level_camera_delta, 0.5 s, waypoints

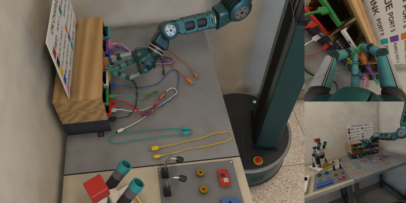R -192 891 863, -94 33 -8, -24 -47 85, 12, tips 0 -9 152, 22 13 155, -7 4 152. Base. Camera 1058, -5 78 62, 100 6 0

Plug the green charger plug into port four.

R490489499500500499488t500503499i493496497m506496497
